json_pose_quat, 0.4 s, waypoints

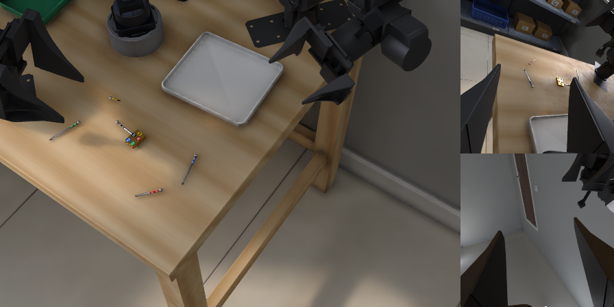R 230 -129 958, 49 85 -17, -87 49 -6, 75. L 296 192 958, 32 -93 -17, -88 -36 31, 75. Camera 826 -34 1676, -51 12 -85, 28 96 -3
{"right": {"position": [0.230, -0.129, 0.958], "rotation": [0.567, -0.401, 0.652, 0.305], "gripper": 0.075}, "left": {"position": [0.296, 0.192, 0.958], "rotation": [0.451, 0.686, -0.341, 0.458], "gripper": 0.075}}

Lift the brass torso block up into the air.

{"right": {"position": [0.234, -0.123, 0.951], "rotation": [0.549, -0.395, 0.668, 0.311], "gripper": 0.071}}
